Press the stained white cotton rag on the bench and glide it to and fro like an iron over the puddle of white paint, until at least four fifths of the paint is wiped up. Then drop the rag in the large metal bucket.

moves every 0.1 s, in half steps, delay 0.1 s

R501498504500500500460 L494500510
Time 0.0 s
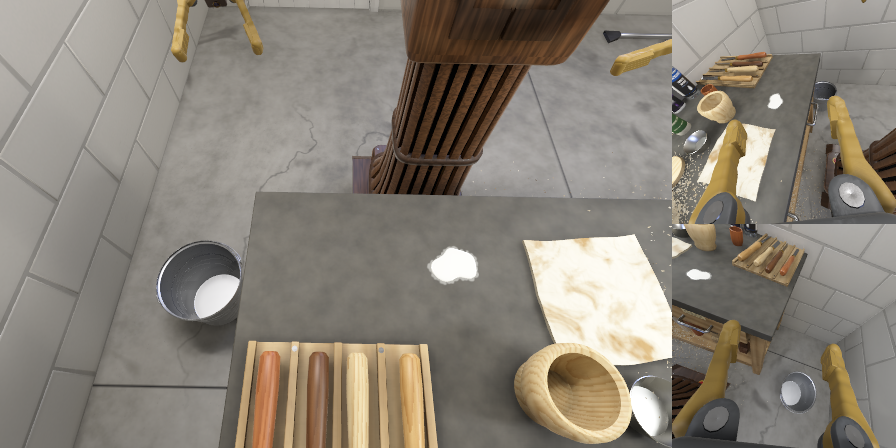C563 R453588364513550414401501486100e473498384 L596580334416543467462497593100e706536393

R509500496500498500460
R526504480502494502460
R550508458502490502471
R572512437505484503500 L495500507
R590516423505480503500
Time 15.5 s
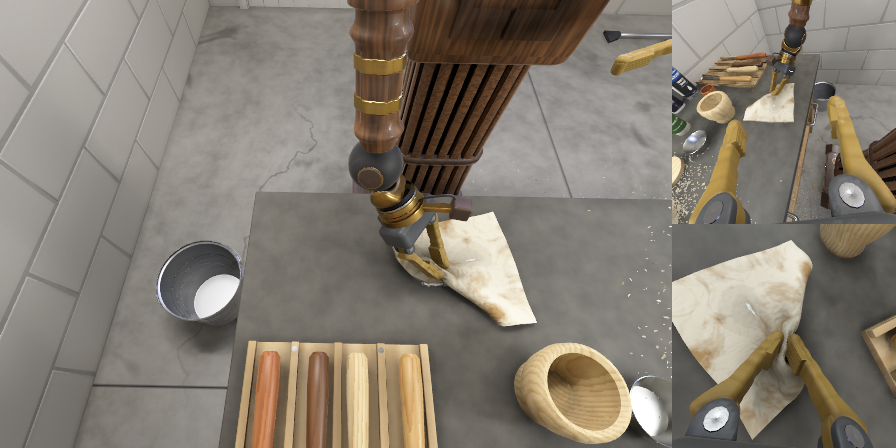C563 R535634294553575460440500420004e505524354 L597580334416543467462496593100e706537393

R409504515
R455506528
R506504536
R560504534
R602504529
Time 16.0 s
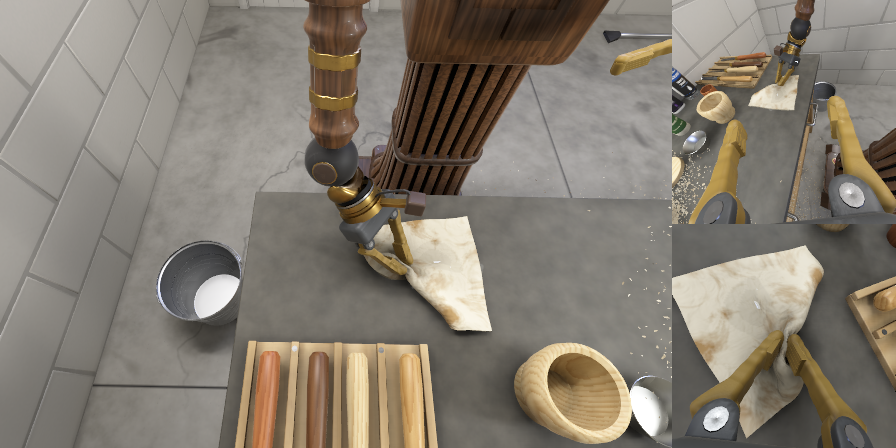C563 R527634298553575459440499420004e500522355 L597580334416543467462497593100e706537393

R614504518
R602504509
R553504501500498498500
R501504494
R443504490
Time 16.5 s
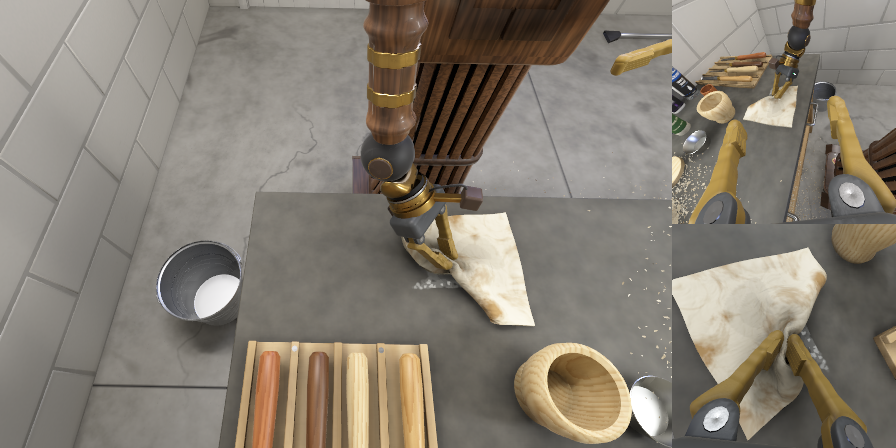C563 R543634298553575460440500420004e509522354 L597580334416543467462497593100e706537393

R400504491
R387504498
R402504509500502502500
R450506515
R505506522
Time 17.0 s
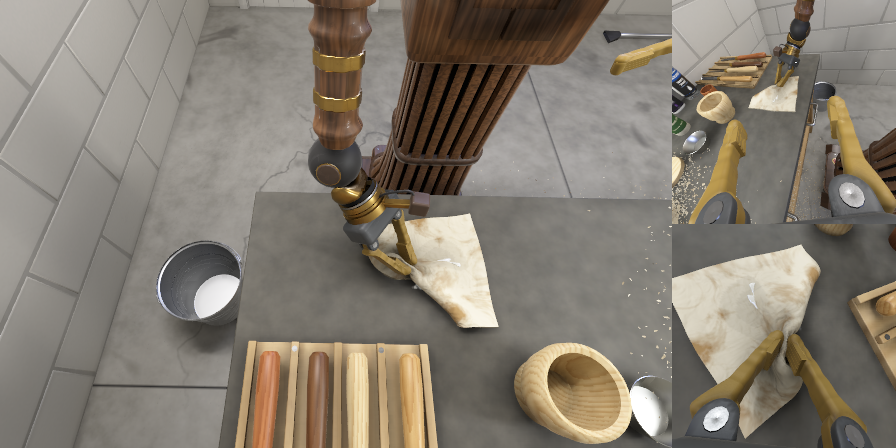C563 R524634297553574460440500420004e499523355 L597580334416543467462497593100e706537393

R562504522
R605504522
R615504512
R602504501500498500500
R555504488
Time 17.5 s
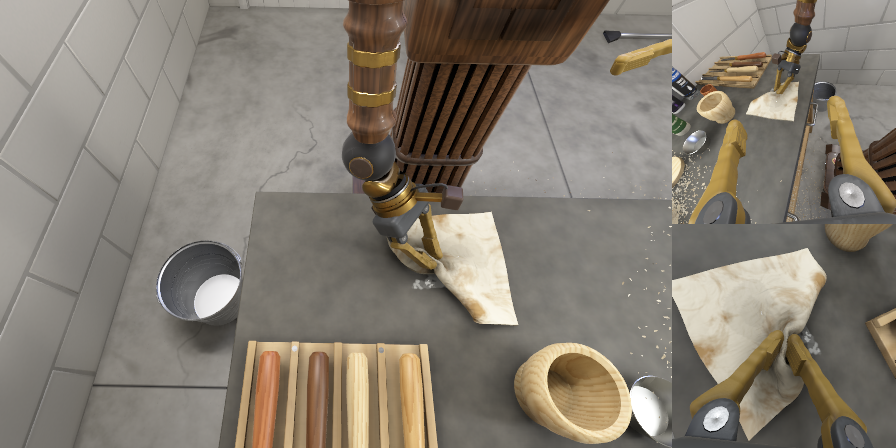C563 R541634299553575460440499420004e509522354 L597580334416543467462496593100e706537393

R500504480
R442504480
R398504483
R390504493
R402504499
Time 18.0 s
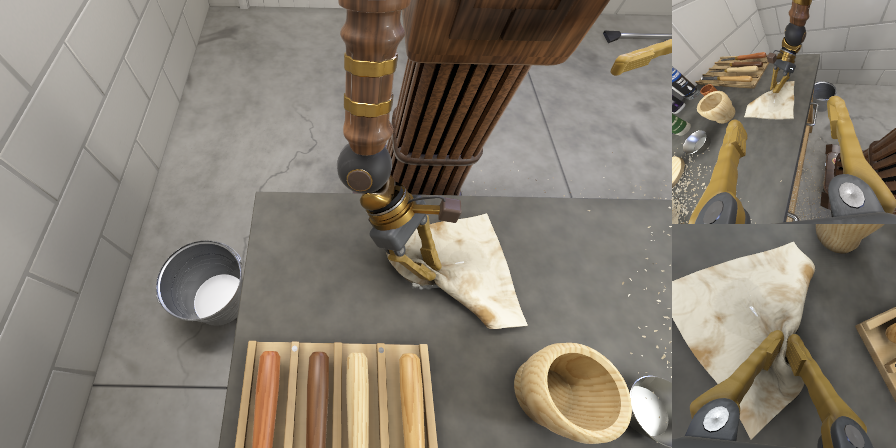C563 R531634294554574460440500420004e504524354 L597580334416543467462497593100e706537393

R435506502
hold
R487504505
hold
hold
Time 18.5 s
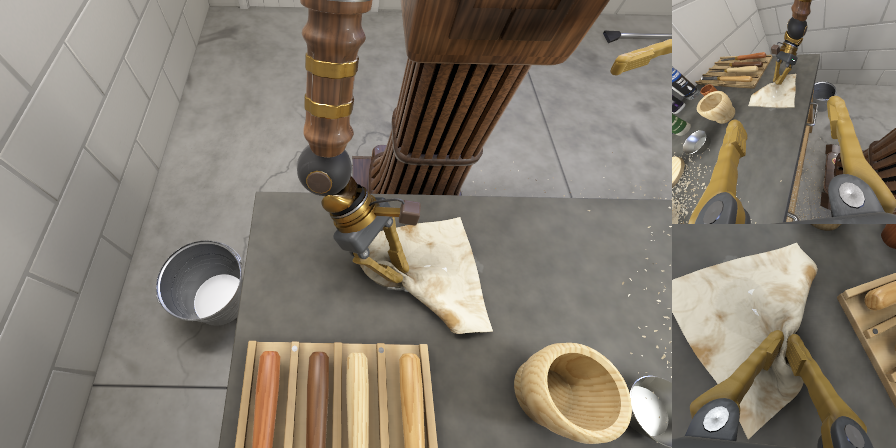C563 R523634293553574460440500420004e500525354 L597580334416543467462496593100e706537393

hold
hold
hold
hold
hold
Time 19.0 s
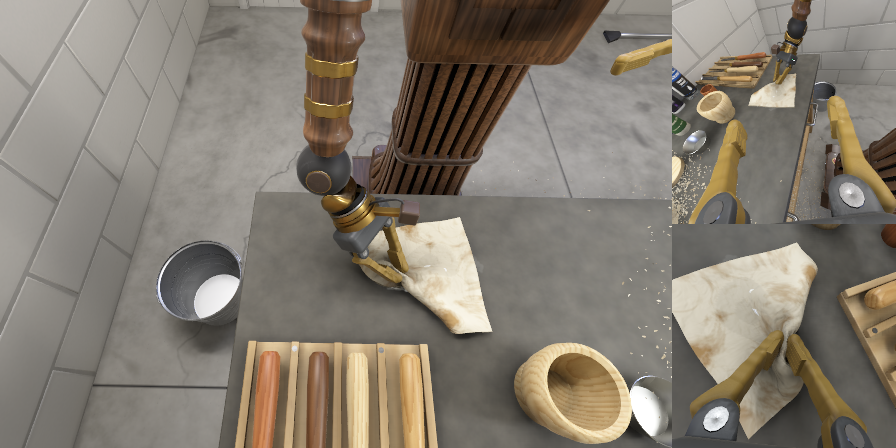C563 R522634293553574460440500420004e500525354 L597580334416543467462496593100e706537393

R493484508
R484464510500502500500
R470426515500504500500
R459396519500508500500
R445378522500518500500
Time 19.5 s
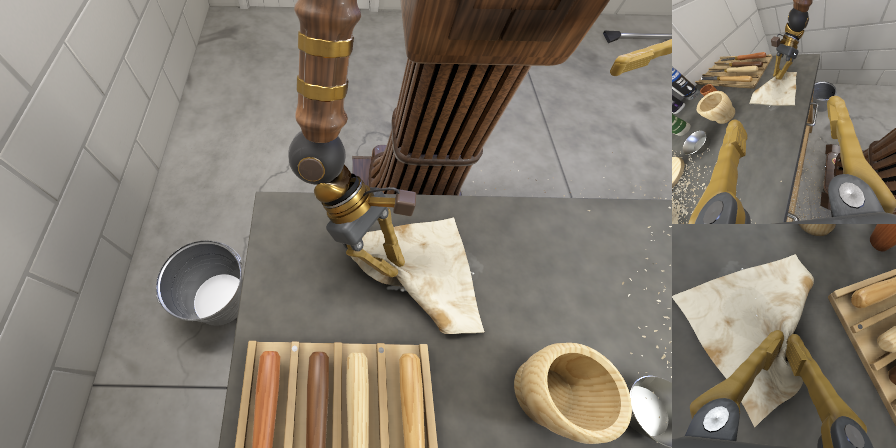C563 R518624295552575459439500421004e499516358 L597580334416543467462496593100e706537393

R438376524500526500500
R426382526500532500500
R416388530500534500500
R405400535500534500500
R397410536500534500500
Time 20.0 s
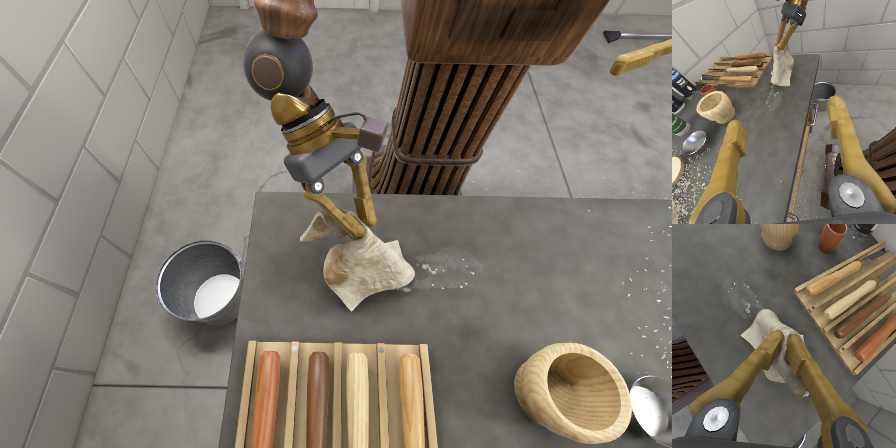C563 R500597301541575448421500438004e498495373 L597580334416543468463496593100e706537393

R386426541502534500500e485470536
R380438542502534500500
R373454546500534500500
R369466547500536502500
R365480549500536502500
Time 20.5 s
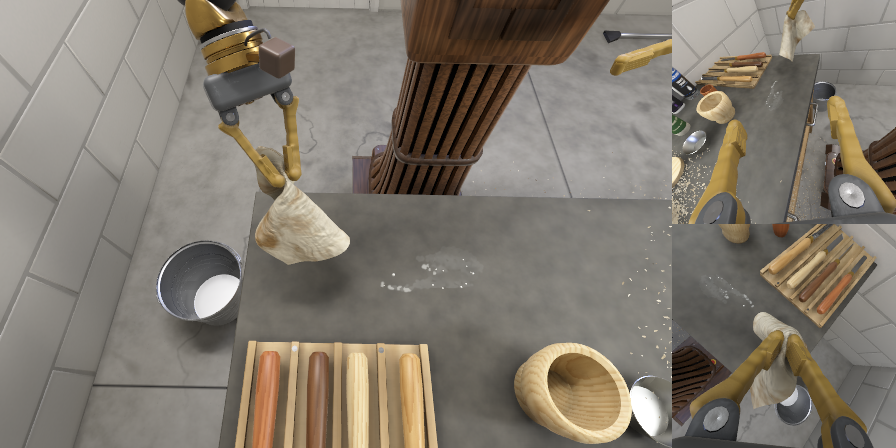C563 R476587309528575440410500457004e492487385 L597580334416543468463496593100e706537393

R365490549502536502500
R365502549502534500500
R365512549500534500500
R367524549500534502500
R369534548500536502500e439548482
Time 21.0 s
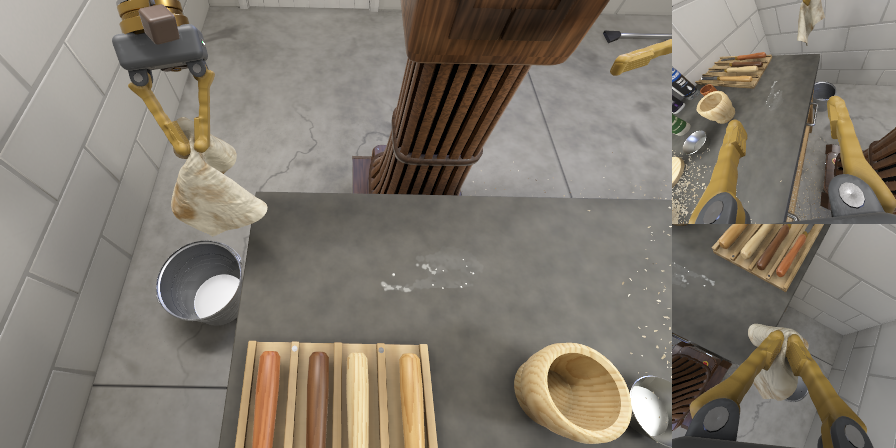C563 R447587319513575435402501481004e482489388 L597580334416543467462496593100e706537393

R375548547502534502500e437556481
R381562544500536502500
R388578542500536502500
R398590540500536502500
R409600536502534502500
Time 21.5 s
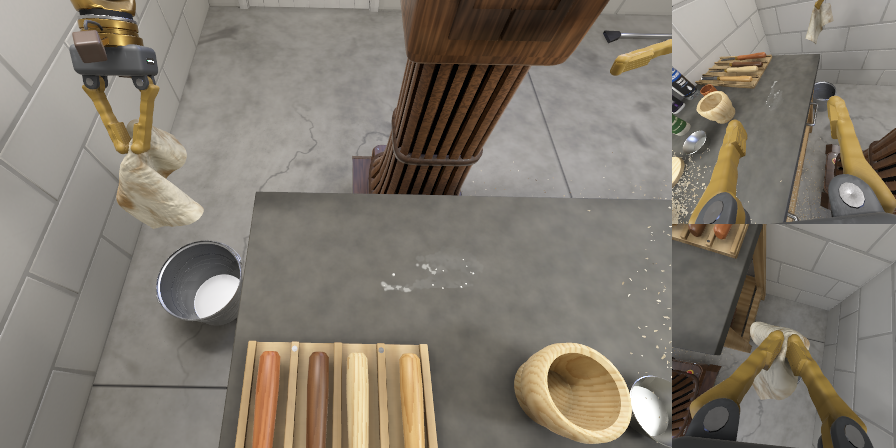C563 R420604328494576435400501509004e466500389 L597580334416543467462496593100e707537393

R421610533500534502500
R431616529500534502500
R438622528500536502500
R444626524500536500500e457618470
R450628523500534500500e467624468
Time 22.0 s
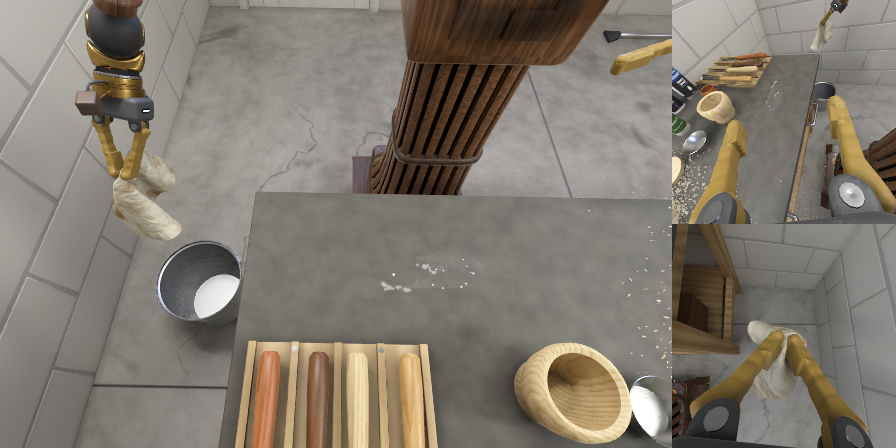C563 R406627333480576439405500532004e453520386 L597580334416543467462497593100e707537393

R450628523500534500500e476630466
R450626523500534502500e487634466
R452626523500534502500
R452628523502534500500
R454628522500534500500
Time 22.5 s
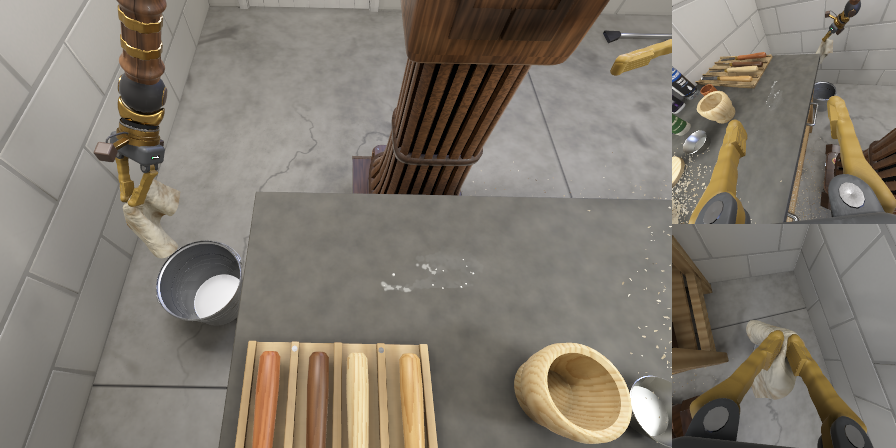C563 R394655337465577446416499554004e449546382 L597580334416543467462496593100e707537393

R458626521500530498500
R467610519500522498500
R476590520
R485562516
R494542511
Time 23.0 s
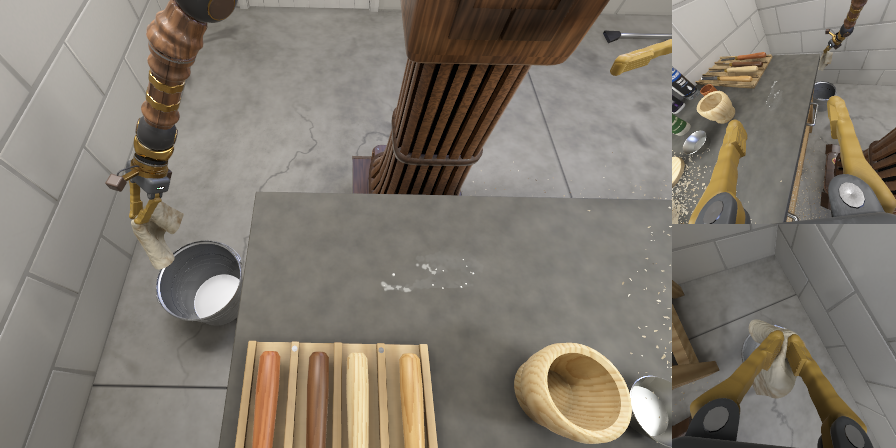C563 R385678341458577452424500566004e451574385 L597580334416543467462496593100e706537393

R502520508
hold
hold
hold
R509496504
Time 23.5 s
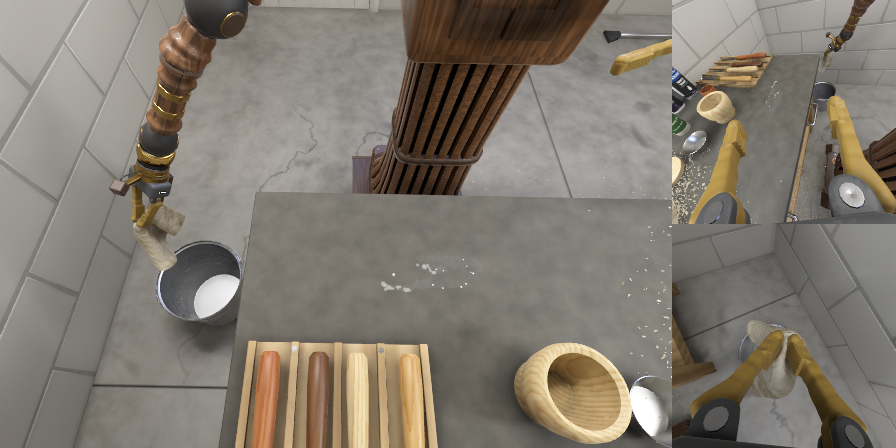C563 R384681341458577452425500566004e452579387 L597580334416543467462496593100e706537393

hold
hold
hold
hold
hold
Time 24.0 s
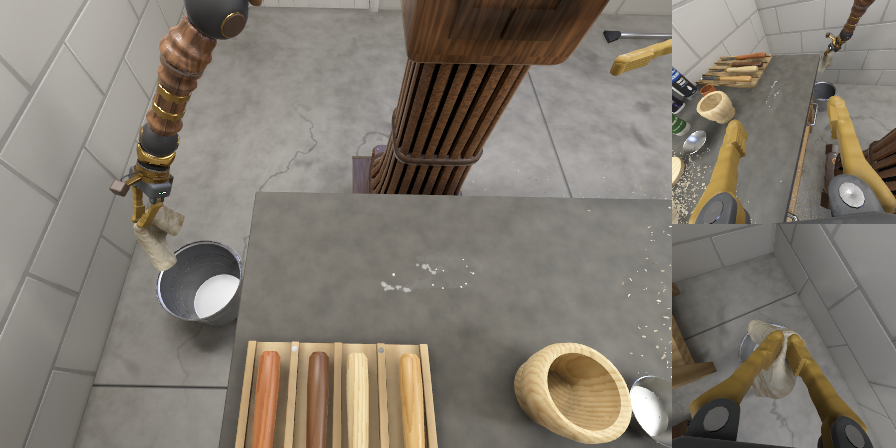C563 R385681341458577452425500566004e452579387 L597580334416543467462496593100e706537393

hold
hold
hold
hold
hold
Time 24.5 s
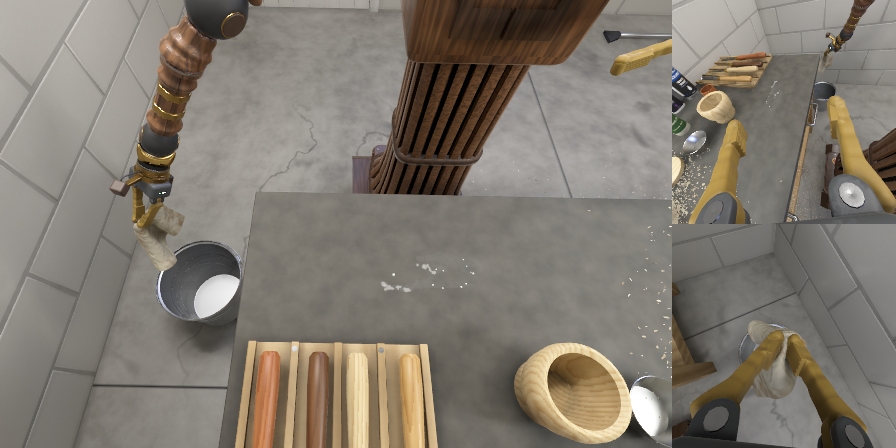C563 R385681341458577452425500566004e452579387 L597580334416543467462496593100e706537393

hold
hold
R507498505 L493502508
R507506505e506522499 L493512508e488512474
R507522505e505536497 L495526507e488528474
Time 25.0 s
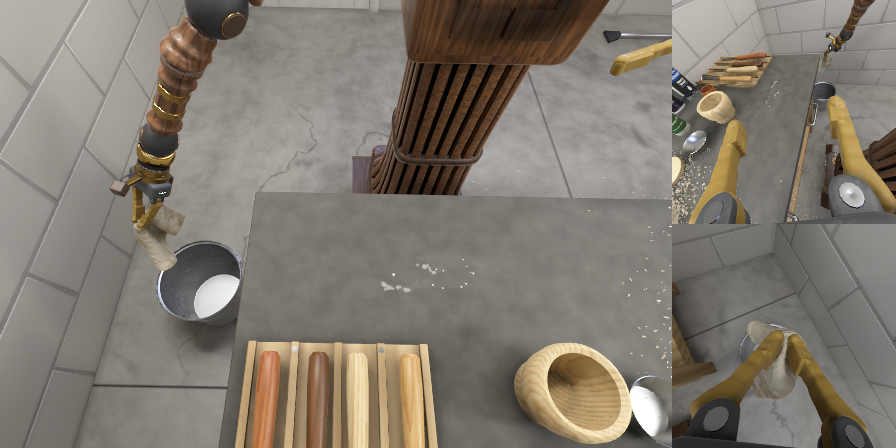C563 R385681341458577452425500566004e452579387 L597581334416543467462496593100e706537393

R508540507e505554497 L496544509e489546476
R508554507e511572496 L496556509e488558474
R508562507e516584499 L494566509e488562472
R508556507e514578497 L493562508e488560472
R507550505e511570496 L493556508e488556474
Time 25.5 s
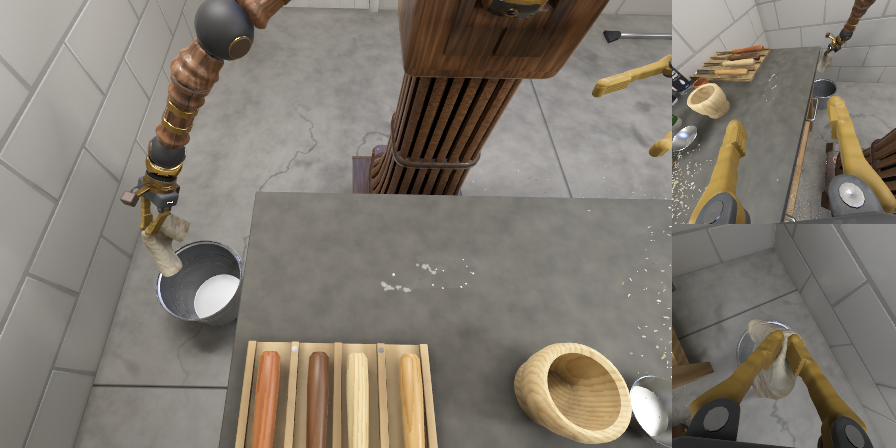C563 R384695341458577452424500566004e452592388 L597594334416543468462496593100e706548393

R507544505e509560492 L495550507e489554476
R509546504e509562492 L496550509e489556478
R507546505e509562494 L495552507e489556476
R507546505e509560494 L493550508e489556476
R508546507e509562494 L493552508e489558476
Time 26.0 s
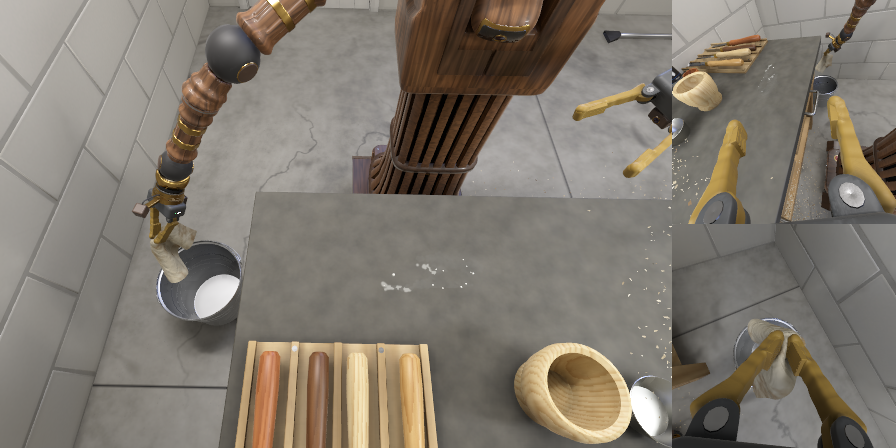C563 R384706341458577452424500566004e452604388 L597605334416543467462496593100e706559392

R508544507e509556492 L493548508e489556478
R508534507e504542489 L496538509e492556481
L495522507e492538481
Le491522479
hold
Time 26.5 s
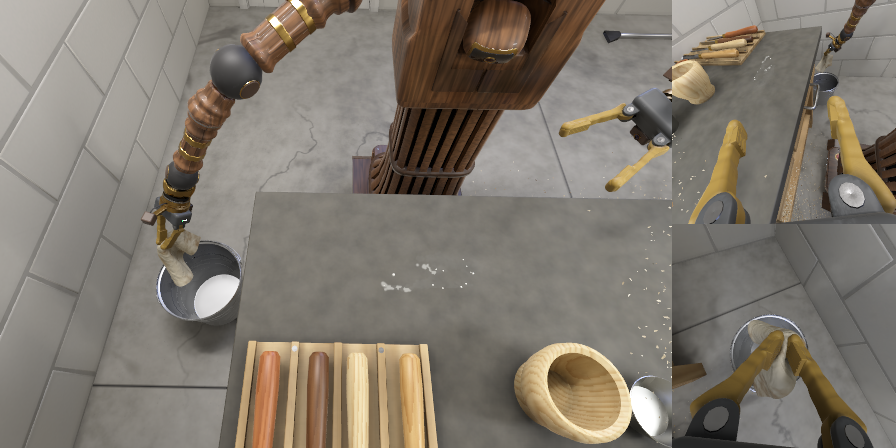C563 R384712341458577452425500566004e451610387 L597611334416543467462497593100e706568393

hold
hold
hold
hold
hold
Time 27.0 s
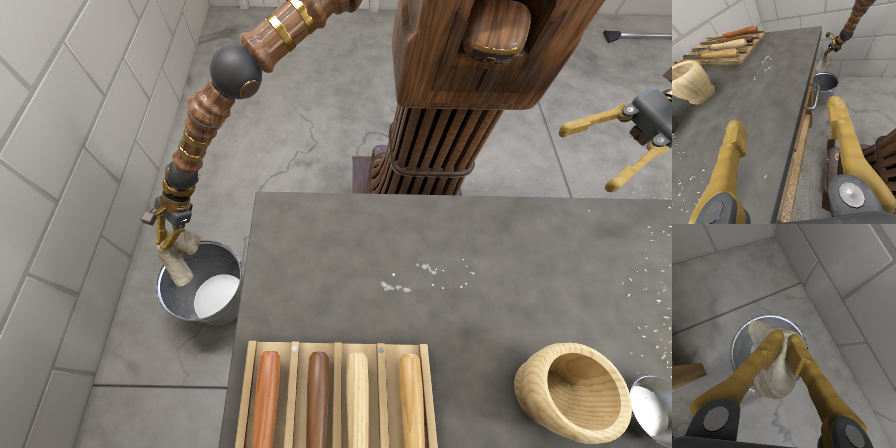C563 R384712341458577452425500566004e452610387 L597611334416543467462496593100e706568393

hold
R507496505
R507496505500500500540
R507496505500500500540
R507496505500500500540
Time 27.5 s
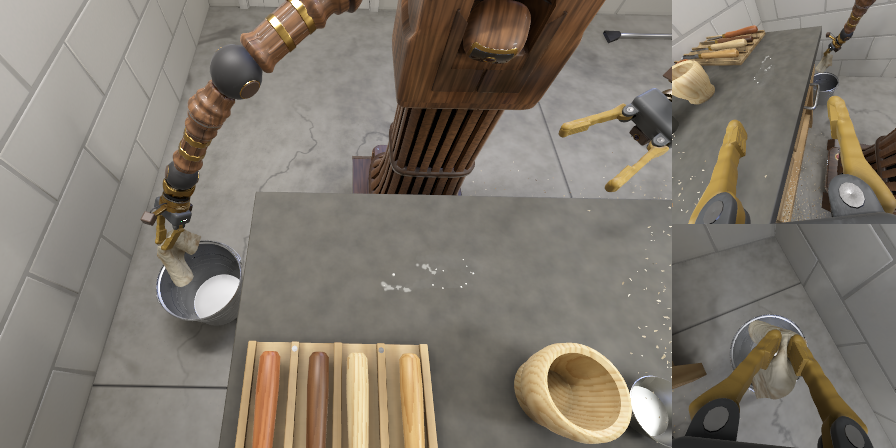C563 R384712341458577452425500566025e452610387 L597611334416543467462496593100e706568393

R507496505500500500540
R509496504500500500540
R509494504500500500535
hold
hold
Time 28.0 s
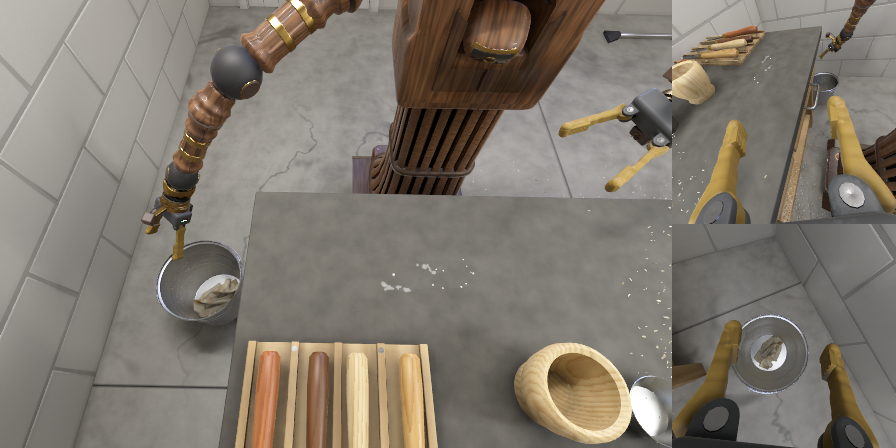C563 R385712341458577452425500566100e452610387 L597611334416543467462496593100e706568393

hold
R508490509
R513480514
R522462524
R534440536498500502500e484412481
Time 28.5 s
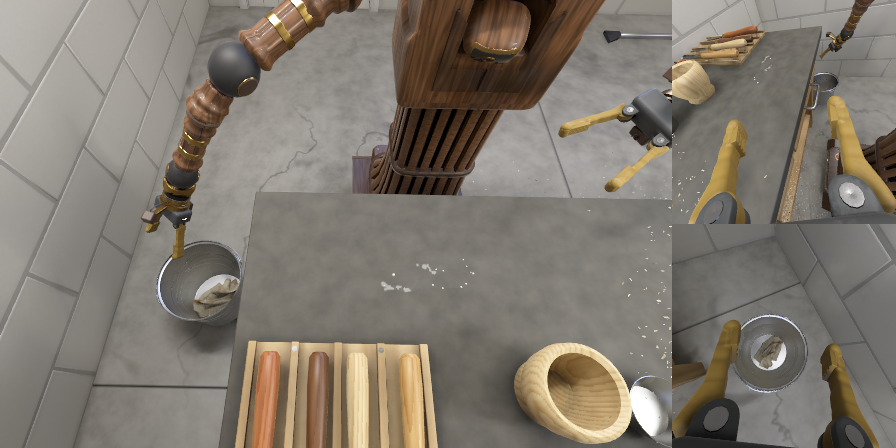C563 R386708343458577452425500566100e450605386 L597611334416543467462496593100e706568393

R543424546
R548418553
R541428548e507414476
R528444537e515444472
R515464521e517472474
